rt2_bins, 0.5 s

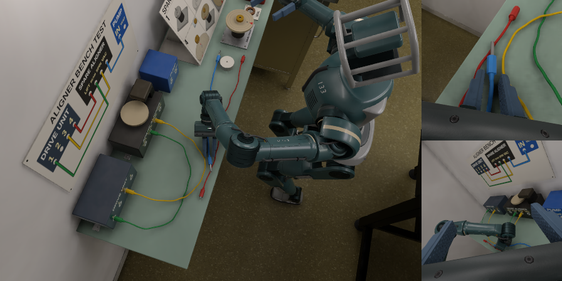R 371 -64 398, 62 77 -13, 68 -62 -39, 110. L 427 311 16, -22 71 -67, 96 29 -1, 22. Base. Camera 312 725 1229, 10 -36 -93, -95 -30 2

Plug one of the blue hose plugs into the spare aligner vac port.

0 128 128 128 128 128 128 0 122 142 128 128 128 128 205 128 128 128
